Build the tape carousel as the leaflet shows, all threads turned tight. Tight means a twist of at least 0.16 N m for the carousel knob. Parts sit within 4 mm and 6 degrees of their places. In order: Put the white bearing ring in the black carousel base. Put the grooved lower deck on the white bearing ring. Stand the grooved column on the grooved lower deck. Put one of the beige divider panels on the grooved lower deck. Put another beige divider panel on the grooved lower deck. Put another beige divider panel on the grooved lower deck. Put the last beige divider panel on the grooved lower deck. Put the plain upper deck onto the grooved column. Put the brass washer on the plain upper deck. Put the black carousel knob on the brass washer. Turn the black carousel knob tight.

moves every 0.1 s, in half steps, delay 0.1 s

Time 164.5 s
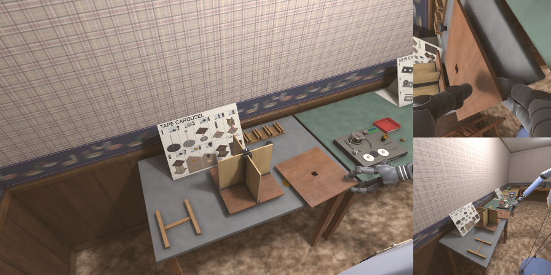C543 R645743423421555526551584480041t500473676i515528679m485544680e765610350

R473478520514502522500t500515495i500486496m500479496
R481472521516502525500t500518494i500483495m500473496
R487470520520502527500t500520491i500480493m500464494
R487468520519502526500m500461493
R485470521517500520500t500509495i500488495m500457492
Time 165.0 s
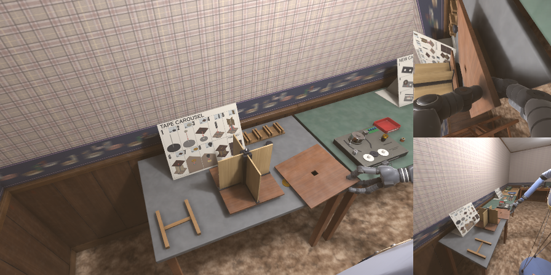C543 R644740423414542528539590482023t500491670i515517675m485557679e765613348

R484474522516500515500t500509495i500486494m500455492
R487470522519502519500
R497480500514502522500t500513495i500481493m500482496
R505470494515502527500t500515494i500481493m500488498
R507462492514500532500t500512496i500485495m500493499e490538500
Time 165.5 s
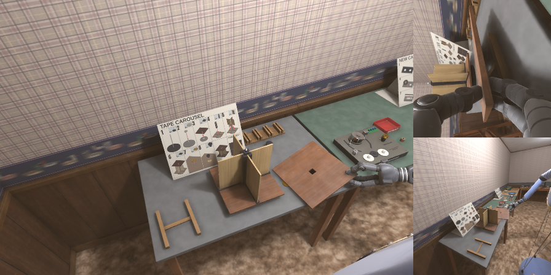C543 R642734426409527531525596490005t500491670i515515676m485521674e764617349

R508456494513500535500t500510496i500487496m500496500
R503454498513500535500t500513494i500485495m500494499
R502452496513502535500t500517491i500483493m500492498
R500448497515502536500t500520488i500481492m500489497
R502444496515502536500t500521487
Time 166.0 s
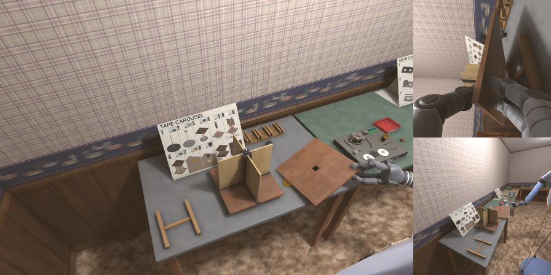C543 R644722425406496533496600501008t500488674i515516676m485521675e761626347

R500442497515500536500t500525486i500478492m500487497
R499440496513500538500t500526485
R499444496512500536500m500488497
R498452497511500532500
R499462498511500524500e473570483
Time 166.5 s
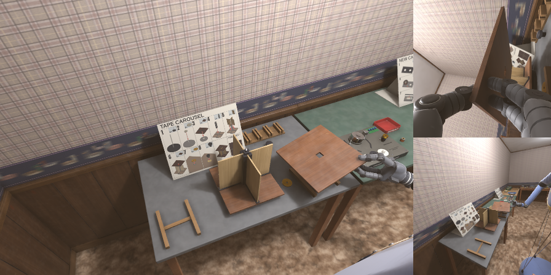C543 R645708425411467531469594510008t500488674i515517677m485521676e757639345

R496476498507502517500e478556484
R496488498503502510500
hold
R497494500
R496490501
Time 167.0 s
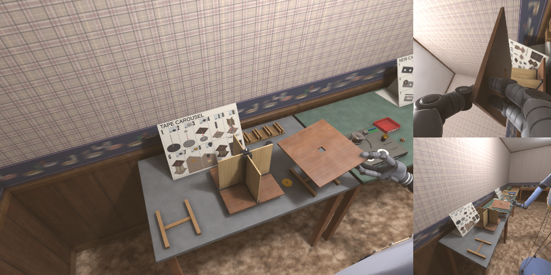C543 R646704425414460530462592513008t500488674i515517677m485521676e755645343

R489476508e495516496
R479456518t500526484e500508493
R465436526501502504500
R451424528499502506500
R437418529499502506500
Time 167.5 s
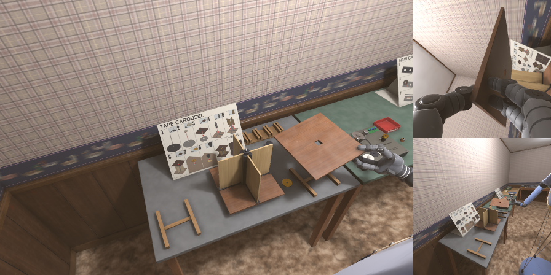C543 R641695429414459531462591513008t500488674i515517677m485521676e757642342

R427418526499504506500
R419422522498504507500
R414428514498504507500t500527483i500478492m500489497
R406434507498504507500
R402442503498504507500e473514537
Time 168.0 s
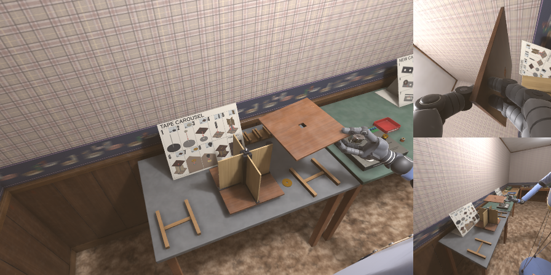C543 R621676435416459535460591511008t500488674i515517677m485521676e757637347

R399452495498504507500
R394458488498504507500
R393466480498504507500
R394474474498504507500
R393484467498504507500e446554535
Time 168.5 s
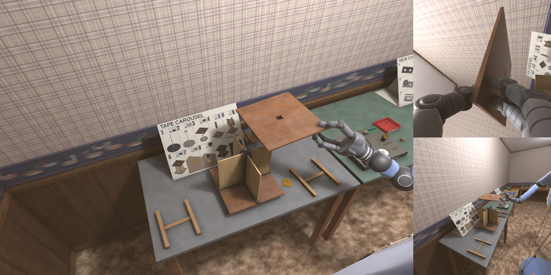C543 R594666433419458540458590509008t500488674i515517677m485521676e750642356

R396494460499504508500e439558535
R400506452t500527482
R407516445499502506500
R418528439499502506500
R434536437
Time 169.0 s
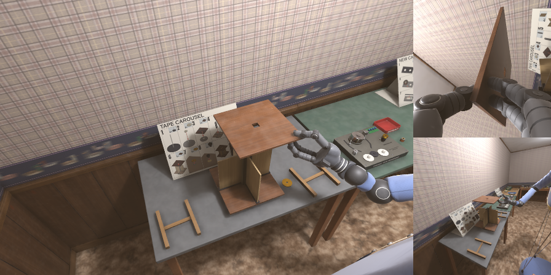C543 R568668422421457544456589508008t500489674i515517677m485521676e735656363

R454536444t500528482m500490498e456554495
R472530459504500505500e469538495
R486514478
hold
R498496497
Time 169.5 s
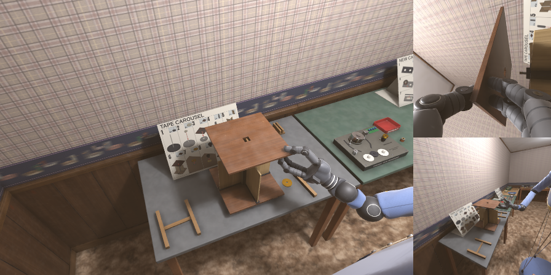C543 R560676412422457544456589508008t500489674i515517677m485521676e727667363

R498496497502500506500
hold
Rt500528481i500479493
R497494500504500505500
hold
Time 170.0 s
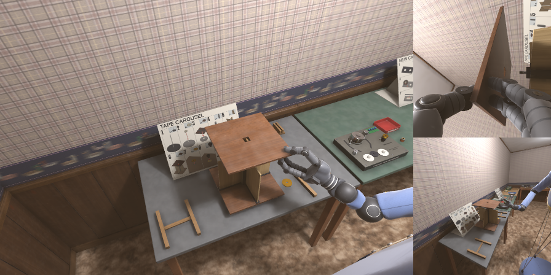C543 R560676412422456544455589508008t500489674i515517677m485521676e726667362

R499506498
R502524499502500503500
R502538499501498502500
R501538502
R500534500501500502500
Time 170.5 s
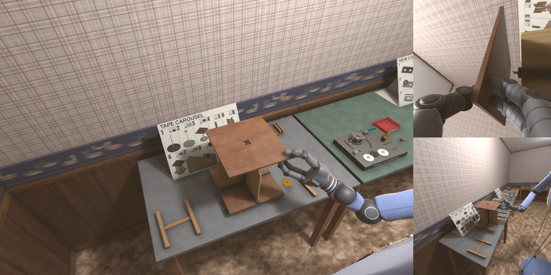C543 R561682412421457544455589508008t500489674i515517677m485521676e726669361

R499528498
R498518497t500528480m500490498
Re498500504
hold
R499496498
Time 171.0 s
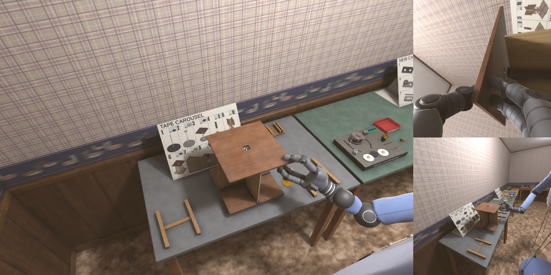C543 R561688412421458544456590507008t500489673i515518677m485522676e724671360

hold
R498498497502500503500
R498502497
R499506498501500502500
R499508498
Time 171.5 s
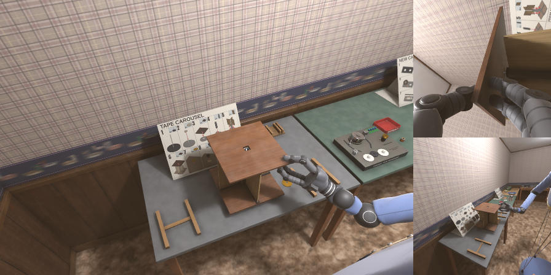C543 R561689412421458544457590507008t500490673i515518677m485522677e725671360

R499506498501500502500
R496504498
hold
R494498499
R494496499
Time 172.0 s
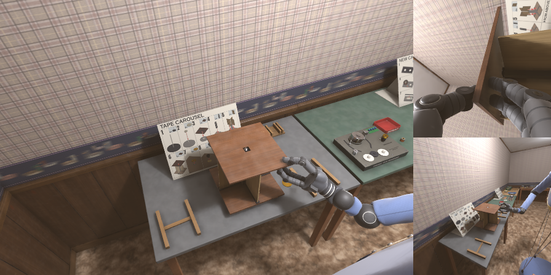C543 R561691412420460544458590507007t500490673i515518677m485522677e724672360

R494496499
R496498498
R498502497
hold
R499498498502500503500
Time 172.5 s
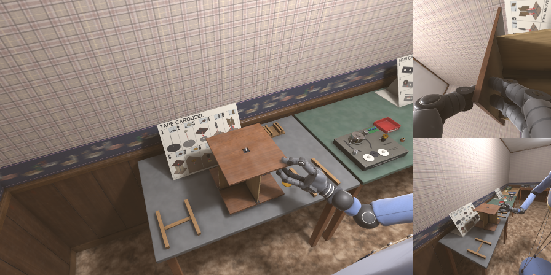C543 R560692412420460544458591507007t500490673i515518678m485522677e724672360

hold
hold
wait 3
R499496496t500525484i500480494m500491499
Rt500524484i500481494m500492499e501494504
R500496497t500519489i500486496m500496500
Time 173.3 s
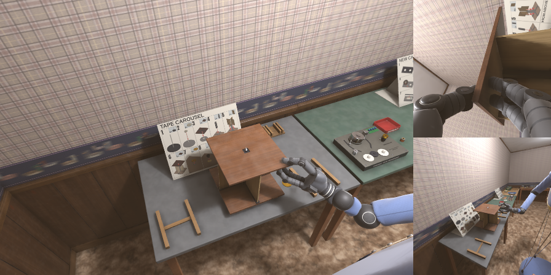C543 R560692412420460544458591506008t500490673i515518678m485522677e724672360

Rt500513493i500489498m500498500
R500500497500500500500t500507497i500494499m500499500
Rt500501500i500499500m500499500
R500500497t500499500i500501500m500501500
Rt500500499
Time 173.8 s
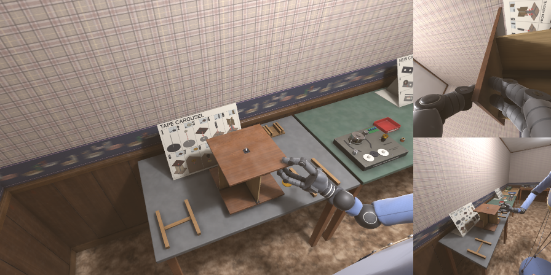C543 R561692412420461545459591506011t500488674i515518678m485523678e725671360

hold
hold
R499498496t500499499i500503500m500501500
Ri500504499m500499499
R502498496t500493500i500506500m500501500
R504500495t500489501
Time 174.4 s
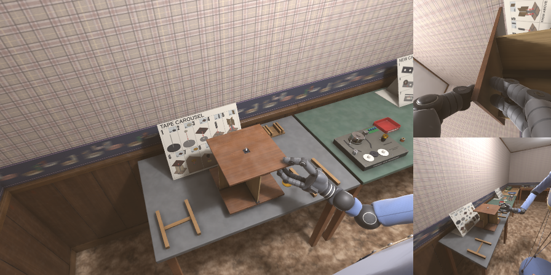C543 R561692412420460544458591506015t500485674i515521678m485524678e724672360

R514498489t500487502
R530498480t500493502i500501500
R544498472e537478483
R549498469t500500501
R552492469
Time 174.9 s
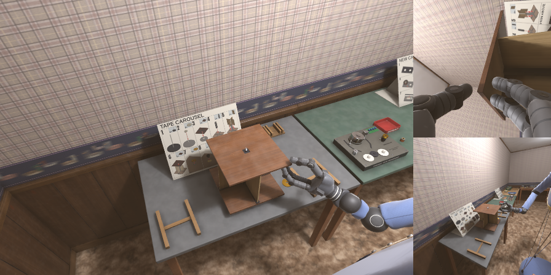C543 R567693408420460544458591506030t500473676i515525678m485525678e729669357

R552486466
R550478470
R541470475
R524472482
R508484491
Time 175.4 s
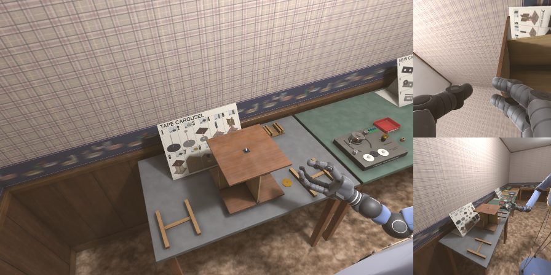C543 R581689401420460545459591506030t500473676i515525678m485525678e741661350

hold
hold
Rt500497501i500503501m500504501
Rt500481506i500519505m500519505
Rt500458506i500539505m500536505
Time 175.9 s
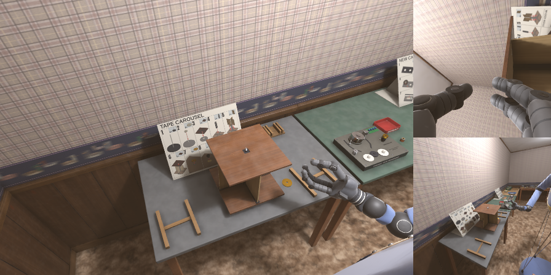C543 R582687400420460544458591506030t500473677i515526678m485526678e742660350

Rt500447501i500556500m500554501
Rt500456495i500543496m500549495
Ri500529494m500532494
Rt500485495i500513496
hold
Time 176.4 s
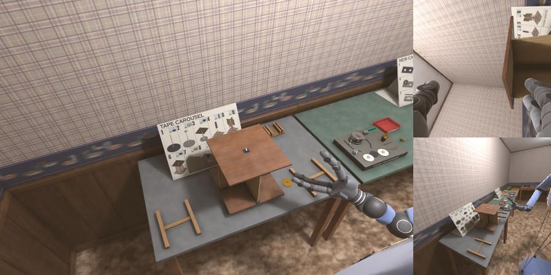C543 R582687400420460544458591506149t500414678i515584680m485586679e742660350

hold
R504474492t500505500i500496500m500495500
R508456487499498498500t500508503i500495502m500495502e523466501
R497462490493490498500t500504500i500497500m500497500
R482478496486480498500t500503501i500498500m500498500
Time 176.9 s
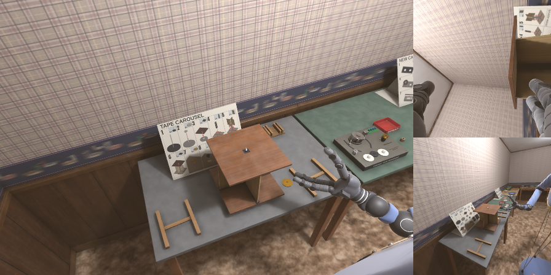C543 R583683399420461544459591506152t500411677i515587679m485587679e745657350

R473490500478474497500t500513503i500491502m500490502
R468492501475472493500t500503499i500497499m500497499
R469488498474472492500t500501498i500498499m500498499
R473484497476472491500t500498497i500500498m500499498
R480482497474474489500t500501499i500497499m500497499
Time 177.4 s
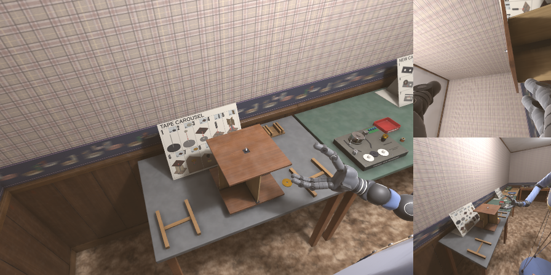C543 R577680399410471532463591480140t500418678i515581679m485581679e748647354

R484480499473474487500t500504500i500496500m500496500
R488480501474474485500t500505500i500495500m500496500
R491482504475474483500i500495500m500495500e515436521
R495482506476476481500t500503500m500495500e513436520
R499486508475478479500t500502500i500495500m500495500e513438518
